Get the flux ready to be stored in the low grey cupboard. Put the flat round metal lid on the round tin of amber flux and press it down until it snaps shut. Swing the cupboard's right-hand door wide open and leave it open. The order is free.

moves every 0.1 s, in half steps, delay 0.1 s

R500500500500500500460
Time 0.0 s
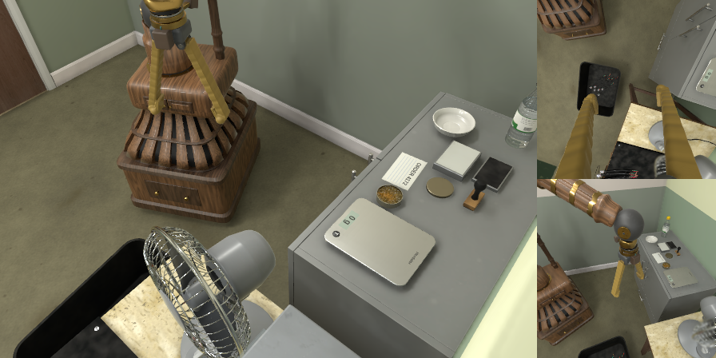C547 R450663452500600500597500474140

R516504499500500500460
R538510498497500500460
R564520497494498501500
R587526496492498501460
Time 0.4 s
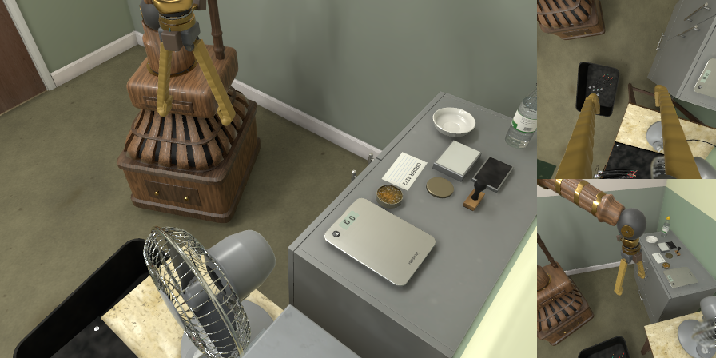C547 R455664451500600499597500475129

R600528495492498501460
R604528496492498501467
R604530496491498499500
R604530496491498499500
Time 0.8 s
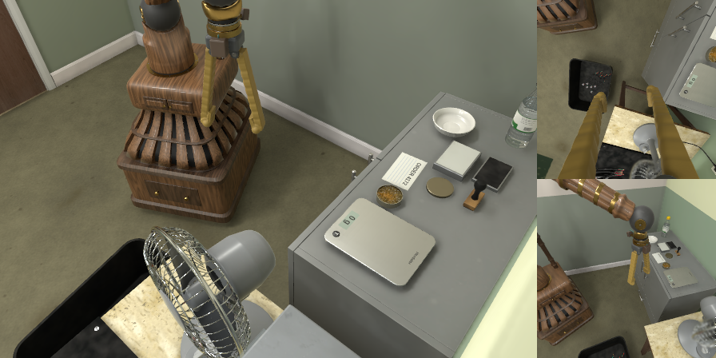C547 R477671450497600493597501476093

R605530494491498499500
R605532494493498500500
R604530496491498499500
R602530495491498499500
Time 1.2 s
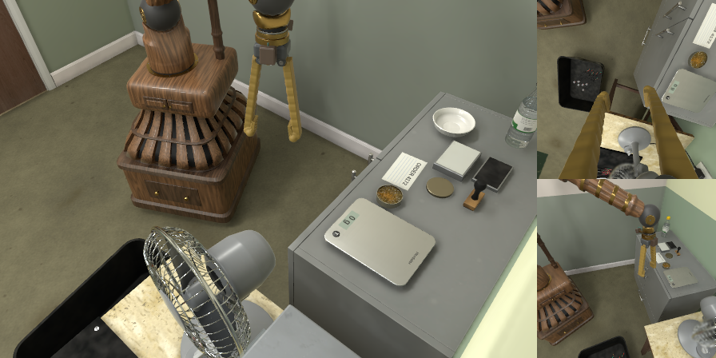C547 R500678449496599487597501477083

R602528495491498499500
R605530494490498500500
R605528494490498500500
R602532495493498500500
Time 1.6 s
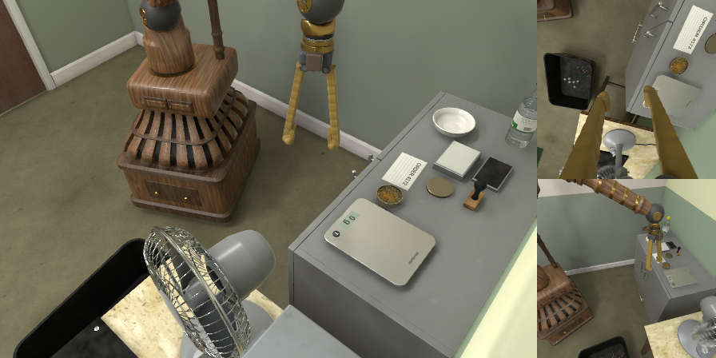C547 R523684448495598480598501479083

R602530495491498499500
R605530494491498499500
R605530494491498499500
R602530495490498500500
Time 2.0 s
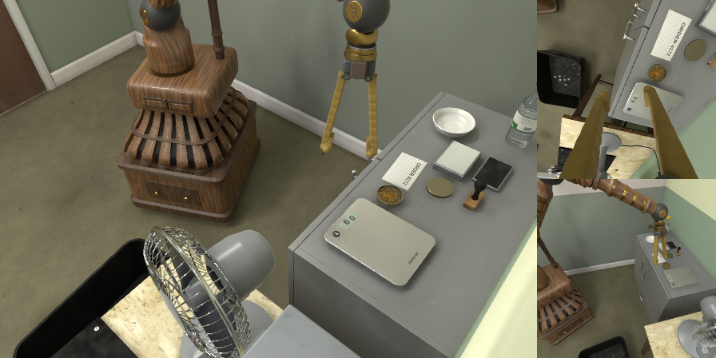C547 R546691447494597475598500480083

R602530495490498500500
R607530495491498499500
R605530494491496499500
R602530495490496500500
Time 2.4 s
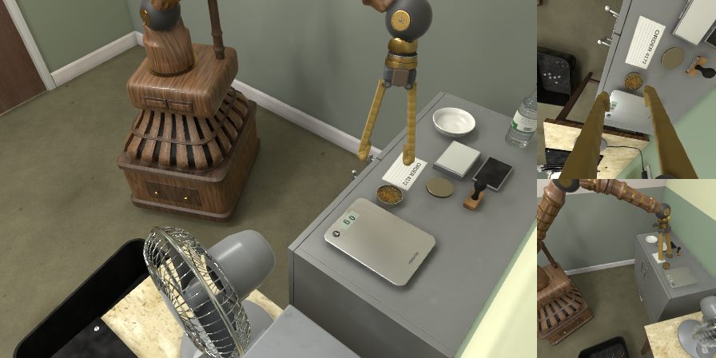C547 R569697445494595469598500481083

R602530495490498500500
R603530493490498500500
R604530496490498500500
R598530494492498501500
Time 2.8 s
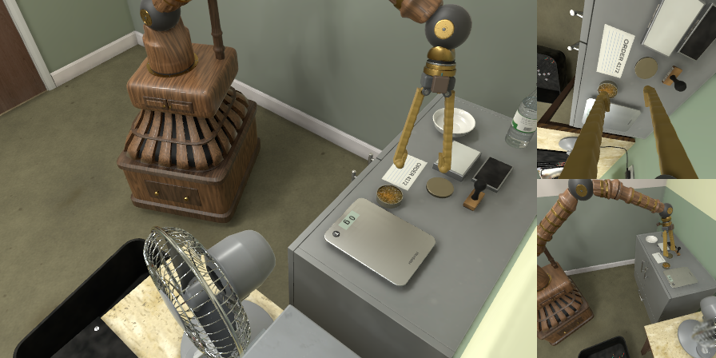C547 R591704444492593463598501482083

R582524495493498500500
R560518496494498498500
R536508498
R513504499
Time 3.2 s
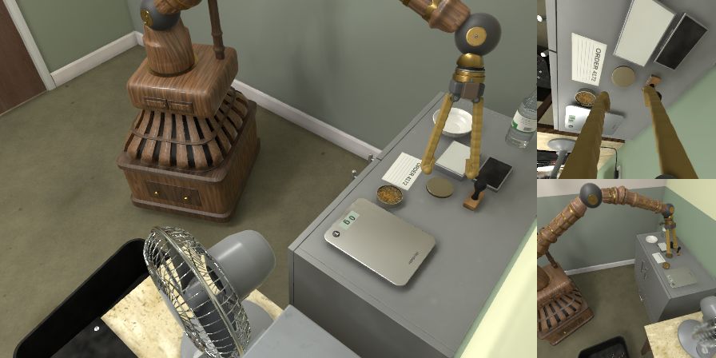C547 R607709443492591459598501483083

hold
hold
R497502500
R494514501500502500500
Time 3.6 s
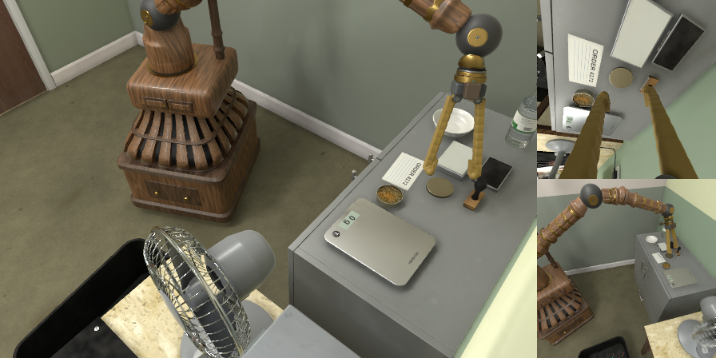C547 R608709443493591459599500483083

R489530502500504500500
R486542502500504500500
R487546501500506500500
R492538501
